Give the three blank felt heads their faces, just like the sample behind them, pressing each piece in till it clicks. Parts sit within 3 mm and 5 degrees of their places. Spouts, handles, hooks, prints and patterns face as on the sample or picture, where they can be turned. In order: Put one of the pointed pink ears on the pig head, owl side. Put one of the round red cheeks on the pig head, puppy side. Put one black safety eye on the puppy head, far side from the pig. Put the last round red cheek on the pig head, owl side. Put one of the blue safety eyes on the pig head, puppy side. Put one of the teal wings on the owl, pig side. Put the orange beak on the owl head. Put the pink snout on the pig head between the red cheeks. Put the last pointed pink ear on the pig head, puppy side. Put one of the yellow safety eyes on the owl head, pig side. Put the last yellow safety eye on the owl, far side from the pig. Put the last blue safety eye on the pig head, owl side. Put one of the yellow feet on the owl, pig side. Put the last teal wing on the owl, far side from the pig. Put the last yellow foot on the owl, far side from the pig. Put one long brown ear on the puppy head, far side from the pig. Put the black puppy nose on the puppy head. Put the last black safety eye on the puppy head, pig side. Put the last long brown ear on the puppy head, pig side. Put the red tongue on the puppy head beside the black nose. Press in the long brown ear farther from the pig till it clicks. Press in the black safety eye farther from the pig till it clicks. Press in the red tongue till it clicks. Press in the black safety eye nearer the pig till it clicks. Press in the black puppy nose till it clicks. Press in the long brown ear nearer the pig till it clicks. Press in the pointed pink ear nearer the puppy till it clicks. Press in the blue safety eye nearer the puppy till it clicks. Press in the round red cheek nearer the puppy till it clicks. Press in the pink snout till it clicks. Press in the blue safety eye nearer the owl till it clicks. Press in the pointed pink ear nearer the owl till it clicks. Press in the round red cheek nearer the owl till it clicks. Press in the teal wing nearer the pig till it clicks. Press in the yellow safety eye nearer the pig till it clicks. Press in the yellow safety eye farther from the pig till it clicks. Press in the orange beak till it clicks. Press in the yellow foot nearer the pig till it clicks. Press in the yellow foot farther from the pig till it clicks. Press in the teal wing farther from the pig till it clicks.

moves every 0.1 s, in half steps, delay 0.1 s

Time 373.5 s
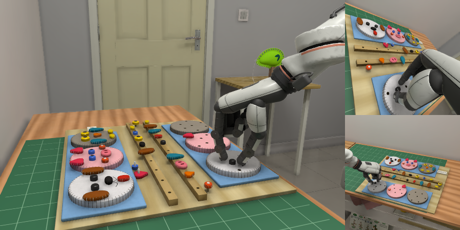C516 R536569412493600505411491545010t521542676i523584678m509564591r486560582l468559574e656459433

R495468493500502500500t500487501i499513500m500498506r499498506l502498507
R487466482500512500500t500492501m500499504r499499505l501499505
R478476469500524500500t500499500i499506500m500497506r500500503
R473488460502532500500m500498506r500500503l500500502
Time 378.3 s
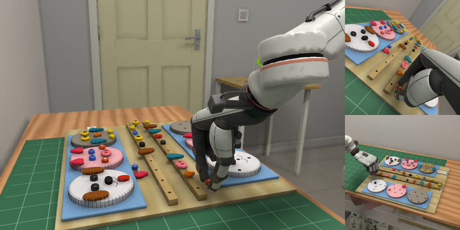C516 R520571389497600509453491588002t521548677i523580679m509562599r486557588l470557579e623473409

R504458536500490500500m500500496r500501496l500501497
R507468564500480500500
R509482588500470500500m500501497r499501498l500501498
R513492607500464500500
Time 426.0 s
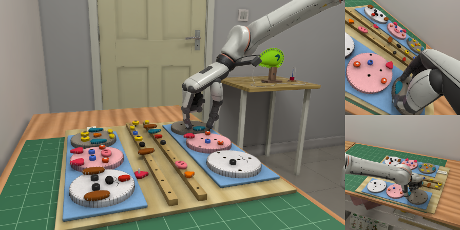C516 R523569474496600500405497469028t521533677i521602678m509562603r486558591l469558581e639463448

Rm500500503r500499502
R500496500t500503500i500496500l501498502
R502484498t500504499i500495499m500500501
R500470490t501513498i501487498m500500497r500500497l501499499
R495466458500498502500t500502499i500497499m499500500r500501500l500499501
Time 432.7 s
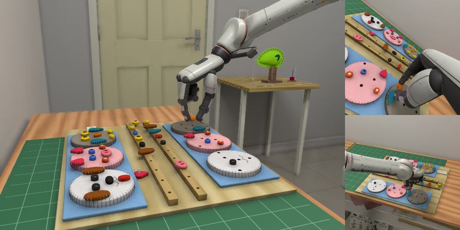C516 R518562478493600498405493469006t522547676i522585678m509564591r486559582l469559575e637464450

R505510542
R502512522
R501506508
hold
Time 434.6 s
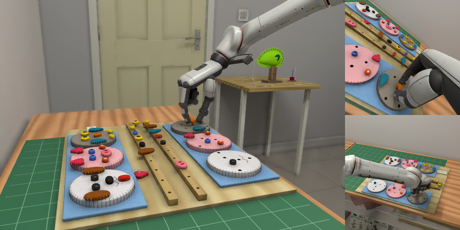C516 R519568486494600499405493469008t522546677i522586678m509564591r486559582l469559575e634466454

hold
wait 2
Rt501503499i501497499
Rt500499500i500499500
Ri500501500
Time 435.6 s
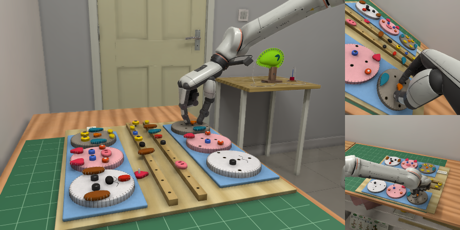C516 R519569486493600499405493469012t522544677i522589679m509564591r486559582l469559575e634466454

Rt500488500i499508500m500496506l500498505
Rt500488500m500497507r500498509l500500505
Rm499500504l500500504
Rt500495500m499500503r500499506
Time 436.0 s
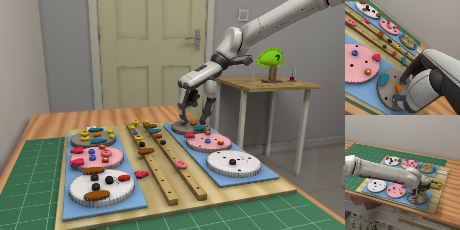C516 R519569486494600499405493469025t522533676i521597679m510560598r486557588l469557580e634466454

Rt500498500i500500499m500500503r500500503l500500502
Rm500500503r500500502l501500502
Rt499500500m500500503
Rt499501500m500500503r500500501l501499501
Rt499502500m500500503l501499501
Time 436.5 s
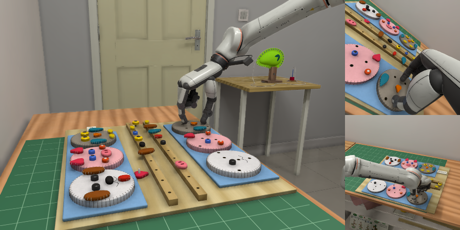C516 R519569486494600499405494469027t521531676i521598678m509561601r486557593l469557583e634466454

Rt500502501m500501503
Rt500503501l501499501
R500500500500498500500m500501502l500499501
R500500500502494498500t500503500
R500502500503490493500l500500501
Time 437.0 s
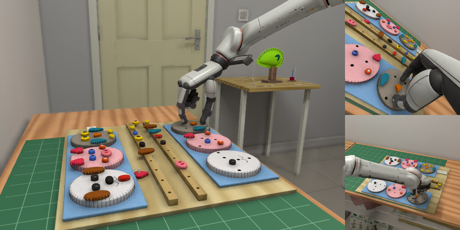C516 R519569486494600499405494468025t521534677i521598678m509561605r486557594l470556584e634466454

R502502498503484491500
R500500500503482491500
R500500500501488494500
R502500500502494498500
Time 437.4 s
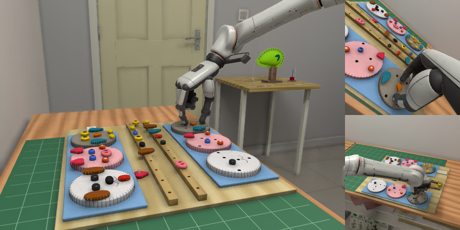C516 R519569486500600501410501457022t521536677i521598678m509561605r486557594l469556585e629468456

hold
hold
Rt500502500
Rt500505500i500496500
Rt500505500
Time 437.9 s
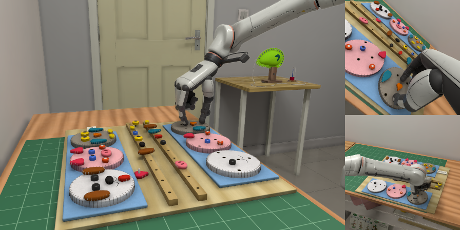C516 R519569486501600501410501456021t522538677i521598678m509561605r486557594l469556585e629468456

Rt500505500i500496500
Rt500505500i500495500
Rt500504500
Rt500505500i500495500
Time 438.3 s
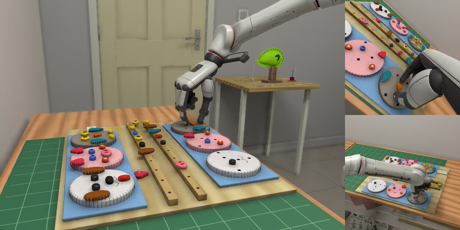C516 R519569486501600501410501456013t522543677i521594678m509561605r486557594l469556585e629468456

Rt499505500i500495500
Ri500495500
Rt500505500i501494500
Rt500500499i501494500
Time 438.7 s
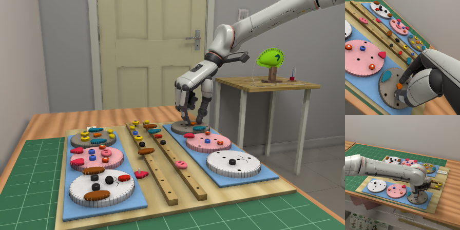C516 R519569486501600501410501456006t521548677i522589679m509562605r486557594l469556585e629468456

Rt500501499i500498499
Rt500503499i500496499m500500498r500500498l501500498
Ri500498499m500500496r500501497l501500497
Rt501504499r500500496
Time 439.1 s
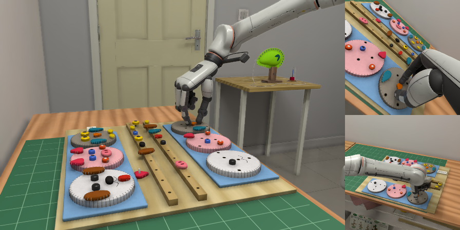C516 R519569486501600501410501456006t521548677i522588678m509562605r486557593l470556584e629468456

Rm500500497r500501497l500500498
Rm500500498
Rr500501498l500501499
R500500498500502498500
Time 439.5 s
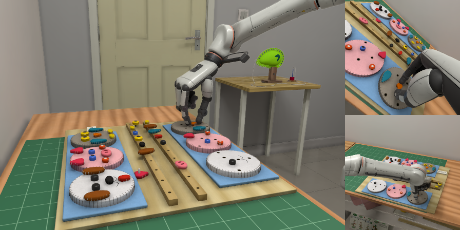C516 R519569486501600501410501456005t521549676i522588678m509562601r486558590l470556581e629468456

R500500498500506500500
R502500500500510500500
R502498500500512500500
R502498500500514500500
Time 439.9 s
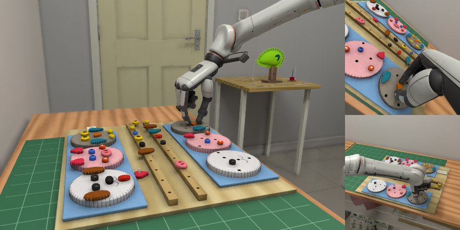C516 R519569486501600501408501461005t521548676i522588678m509562601r486558589l469557581e630468455

R502498500502514500500
R502500498502512500500
R502500498500508500500
R502500500500504500500
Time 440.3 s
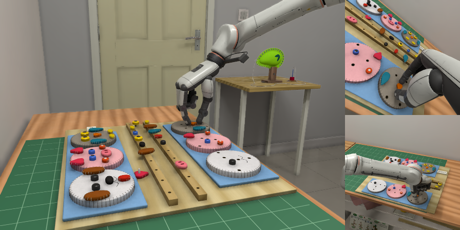C516 R519569486501600501404502471005t521548676i522587678m509562601r486558589l469557581e632466454

hold
hold
Rt500503500
Rt500501500i500499500
Rt500499500i500501500
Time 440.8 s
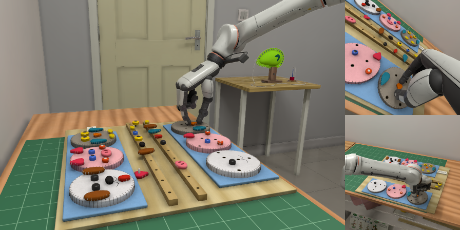C516 R519569486501600501404502471005t521548677i522587678m509562601r486558589l469557581e632466453

hold
Rt500498500i500502500
Rt500498500i499503500
Rt500495500i499506500
Rt500490500i499512500m500500502r500499502l500499502
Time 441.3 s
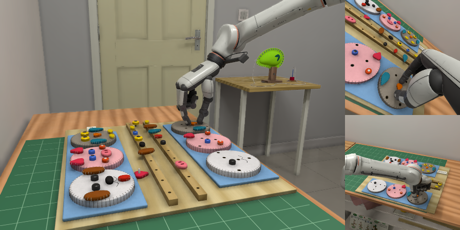C516 R519569486502600501404502471008t521546677i522588678m509562601r486558589l469557581e632466453

Ri499513500m499500503r500500503l500500502
Ri499511500r500500503l500500502
Ri499507500m499500503r500500503l501500502
Ri500504500m500500502
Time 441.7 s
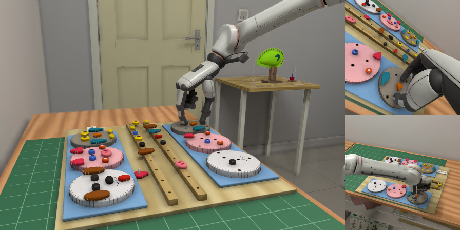C516 R520569486502600501404502471024t521537677i521601678m509562603r486558592l469556583e632466453

Ri500502500
Ri500500501l500499501
Ri500499500
Ri500498500
Ri500497500
R502498498i500496500
R502486498i499496500
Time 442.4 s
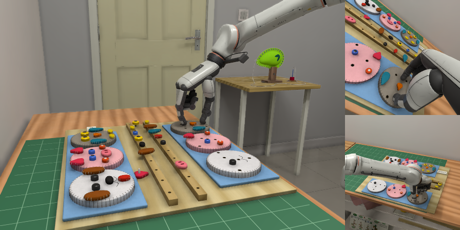C516 R519569486501600501404502471025t521536677i521602678m509562605r486557593l469555585e632466453

R501472494i499496500
R494466467500498502500i500497500
R488468433500496502500
R487480411500492502500
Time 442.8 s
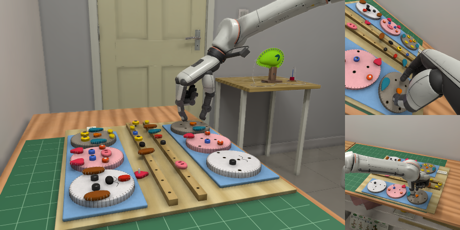C516 R518563479501600501405501470023t521536677i521598678m509562605r486557593l469555585e635465450

R487492401499492504500
R486498395499492504500
R484498395498490502500
R484498397498490502500
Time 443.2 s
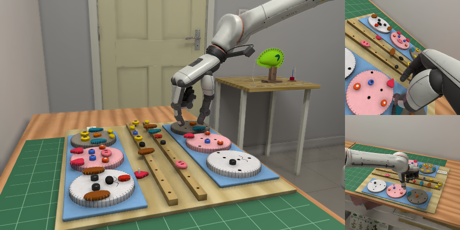C516 R515562459499600501407499464022t521536677i522598678m509562605r486557593l469555585e636463445

R485498399497492505500
R485498399497492505500
R484498397497490505500
R485498399497492505500
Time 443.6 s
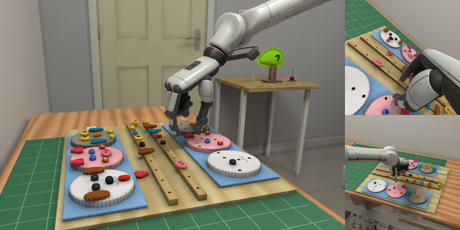C516 R510562434496600500410497457022t521536677i522598678m509562605r486557593l469555585e636463440

R487498401496492503500
R489500415496492503500
R490504431497492505500
R492508453
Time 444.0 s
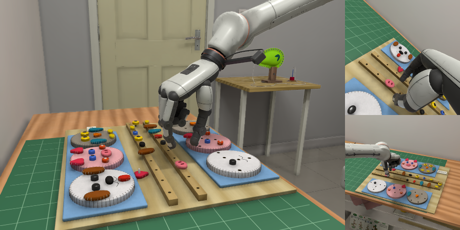C516 R508563416495600499412495452022t521536677i522598678m509562605r486557593l469555585e634464437

R496512474
R499508492
hold
hold
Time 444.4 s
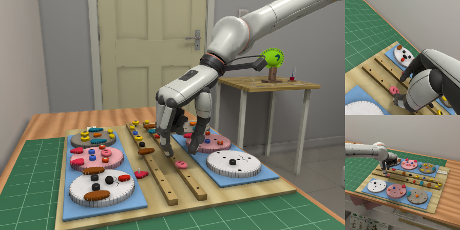C516 R506565411494600498413494451022t521536677i522598678m509562605r486557593l469555585e632464435

hold
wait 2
R502498502
R503498504
hold
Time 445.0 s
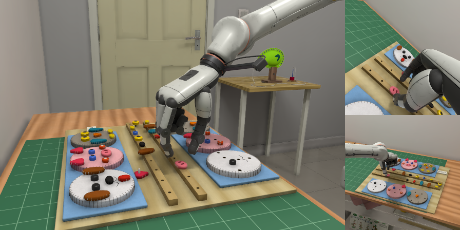C516 R506565411494600498413494451022t521536677i522598678m509562605r486557593l469555585e632464435

hold
R502508500500504500500
R502518500500506500500
R502526500500506500500
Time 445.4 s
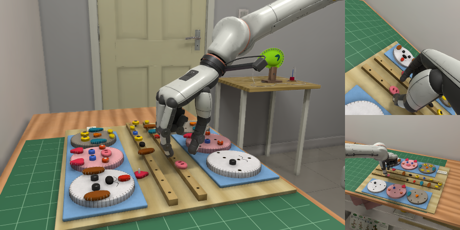C516 R507566412494600498412494453022t521536677i522598678m509562605r486557593l469555585e632465435

R502526500
R502524500
R502518502
R502508500
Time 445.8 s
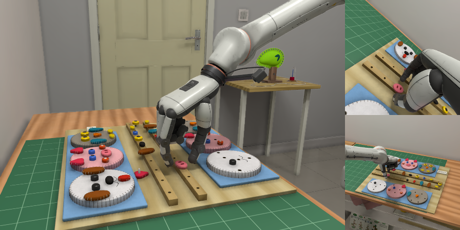C516 R507571411494600498411494455022t521536677i522598678m509562605r486557593l469555585e630465435

hold
hold
hold
Rt501505500i500494500
hold
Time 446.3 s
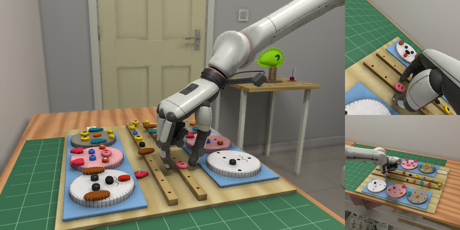C516 R507573411494600498411494455022t521536677i522597678m509562605r486557593l469555585e630465435

Rt500505500i500494500
Rt500504500i500494500
Rt500504500i500494500
Rt500504500i500494500
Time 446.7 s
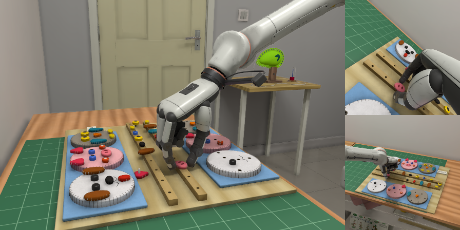C516 R507573411494600498411494455011t522543677i522589679m509562605r486557593l469555585e630465435

Rt500505500i501494500
Rt500502499i500496499
Rt500506498i501493498m500500497r500500497l501501497
Rm500500495r500500496l501501496
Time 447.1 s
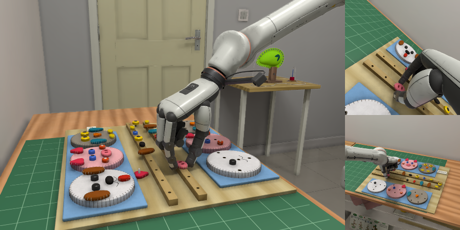C516 R507573411494600498411494455009t522544677i522586679m509562605r486557593l469555585e630465435

R502496502t500508498i501492498r500500496
R502488502m500500495r500500496l501501496
R502478502t501507499m500500496r500500496
R502468502m500500496r500501496l501501497
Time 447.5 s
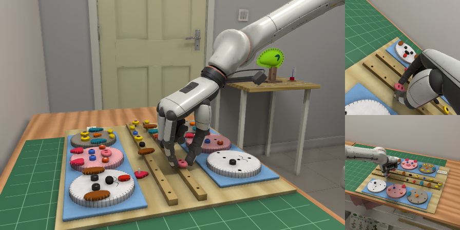C516 R507571411494600498411494455007t521545676i522585678m509562599r486557588l470556579e630465435

R508462511500502500500m500500496r500501496l500501497
R520458531500504500500
R536464555500506500500i501494498m500500496r499501497l500501497
R548482577500510498500
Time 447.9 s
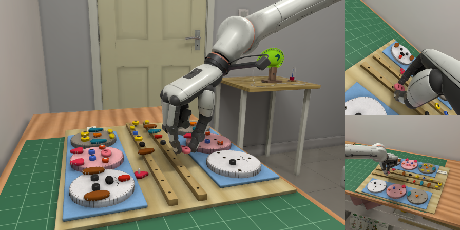C516 R511562418493600498410493457007t521545677i522584678m509563594r486558584l470558576e638462436

R554496586500512498500
R556500588500510498500m500501498r500502499
R556500588502510498500
R556500590502512498500
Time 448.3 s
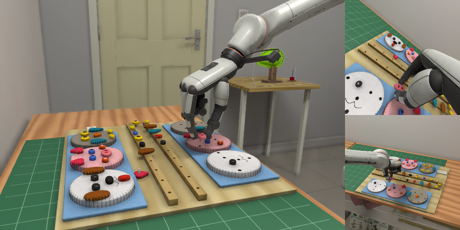C516 R523562437493600498406493465008t521545677i522584678m509564592r486560582l470558574e649460438

R550502579502510498500
R542506568502510498500
R531512549
R517514528502502498500
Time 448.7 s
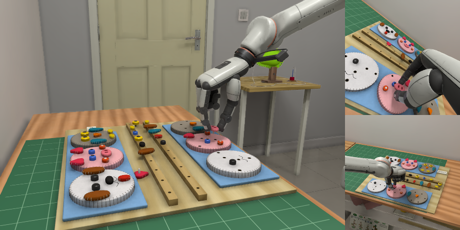C516 R532563451493600498404493472008t521545677i522584678m509564591r486560582l470558574e656459438

R508512511
R503506504
hold
hold
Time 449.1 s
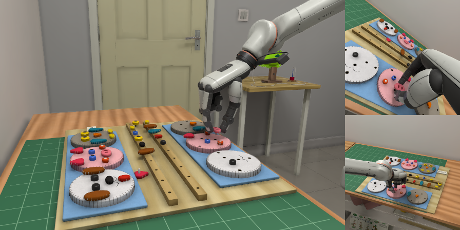C516 R533565453494600499404494472008t521545677i522585678m509564591r486560582l470558574e655459439

R502500500
R502504500
R500510500500502500500
R500514498
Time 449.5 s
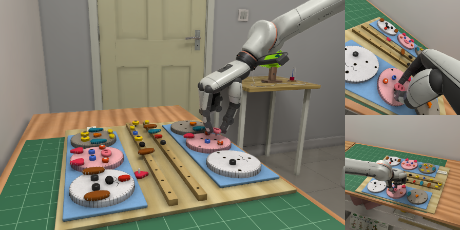C516 R533566453494600499404494473009t521544677i522586678m509564591r486560582l470558574e655459439

R500512500500502502500
R500508500
R500506500
R500506500
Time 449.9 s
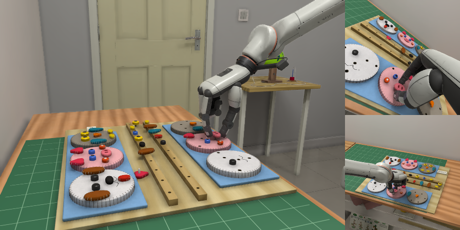C516 R533568453494600499404494473009t521544677i522586678m509564591r486560582l470558574e654459439

hold
hold
Rt502508498
hold
hold
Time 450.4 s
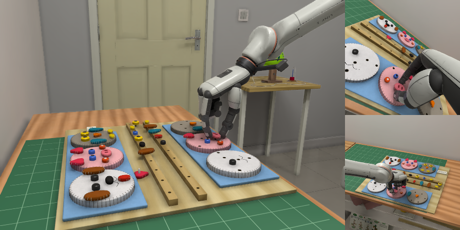C516 R532569453494600499404494473009t522544677i522586678m509564591r486560582l470558574e654459439

hold
hold
Rt501504499i501496499
Rt499500500i500499500
Rt500499500i500501500
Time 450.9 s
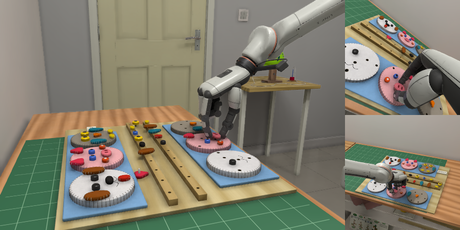C516 R532569453494600499404494473010t522544677i522587679m509564591r486560582l470558574e654459439

Rt500498500i500502500
Rt500497500
Rt500496500i499502500
Rt500491500i499508500m500500503r500498504l500498503
